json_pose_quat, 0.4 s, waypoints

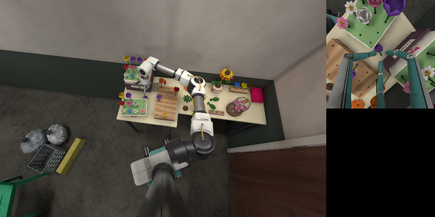R 617 -57 165, 4 16 -99, 98 -22 0, 32, tips 0 -21 200, 21 12 200, -19 11 200. Base. Camera 32 -26 1177, 34 -12 -93, -34 -94 0
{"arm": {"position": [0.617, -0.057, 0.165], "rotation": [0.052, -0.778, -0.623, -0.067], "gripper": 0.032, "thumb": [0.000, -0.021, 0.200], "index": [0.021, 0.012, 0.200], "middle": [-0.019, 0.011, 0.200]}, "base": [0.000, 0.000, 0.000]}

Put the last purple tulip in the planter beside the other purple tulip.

{"arm": {"position": [0.618, -0.050, 0.125], "gripper": 0.019, "thumb": [0.000, -0.014, 0.198], "index": [0.012, 0.007, 0.198], "middle": [-0.011, 0.006, 0.198]}}
